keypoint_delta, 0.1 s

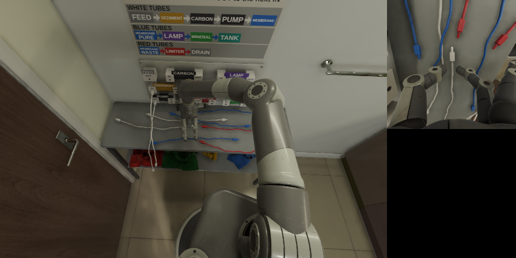R -26 944 603, 0 100 0, 7 0 -100, 20, tips 0 -23 176, 30 125 157, 0 21 178, -30 125 157. Base. Head 22 60. Camera 1779, 0 86 50, 100 0 0

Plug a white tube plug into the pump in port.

R509517497499500496501500505t500500500i500499500m500499500r500500500 B500500500
